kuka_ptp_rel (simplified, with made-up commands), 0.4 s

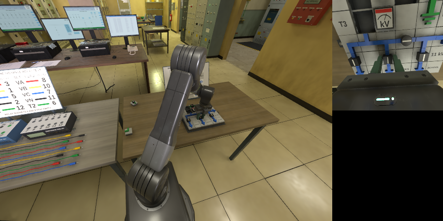R joints 45 49 78 0 53 -44, 401 -435 843, 0 0 -100, -2 -100 0, 31. Torso joints 422. Base. Head -16 43. Camera -89 -25 1469, 70 -20 -69, -28 -96 0

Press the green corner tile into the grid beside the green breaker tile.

PTP_REL {A1 -2.29, A2 -5.15, A3 2.72, A4 0.07, A5 2.51, A6 2.26}
GRIP(22.8)
